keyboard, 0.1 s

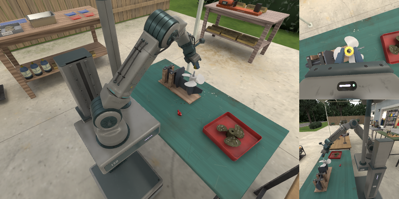R 293 548 852, 49 85 22, 42 -1 -91, 29. Base. Camera 1590, -1 71 71, 100 1 0

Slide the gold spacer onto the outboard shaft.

> f5 w1 x4
